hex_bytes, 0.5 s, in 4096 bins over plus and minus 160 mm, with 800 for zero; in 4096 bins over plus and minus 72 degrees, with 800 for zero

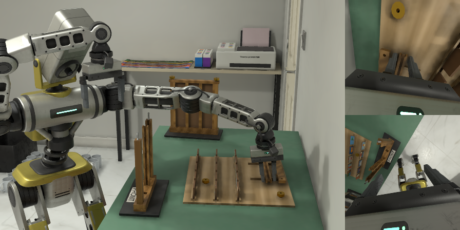R -216 391 1400, 0 100 0, -81 0 -58, 110. L 336 728 1549, 12 99 -1, -99 12 9, 29. Base. Camera 762, 0 30 95, 100 1 0

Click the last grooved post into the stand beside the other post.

800800800800800800000800804833800800800FFB800800800
